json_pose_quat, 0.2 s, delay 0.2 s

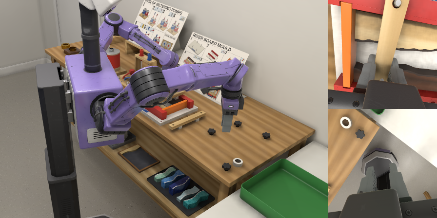R 455 -330 263, 0 0 -100, -39 -92 0, 26. L 444 243 73, 0 0 -100, -35 94 0, 25. Base. Camera -120 -1261 958, 29 81 -51, 95 -32 4
{"right": {"position": [0.455, -0.330, 0.263], "rotation": [0.001, 0.980, -0.201, 0.000], "gripper": 0.026}, "left": {"position": [0.444, 0.243, 0.073], "rotation": [0.001, -0.179, 0.984, 0.002], "gripper": 0.025}, "base": [0.000, 0.000, 0.000]}

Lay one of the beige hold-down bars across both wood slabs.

{"right": {"position": [0.455, -0.331, 0.262]}, "left": {"position": [0.444, 0.243, 0.069], "rotation": [0.001, -0.181, 0.984, 0.002], "gripper": 0.015}}
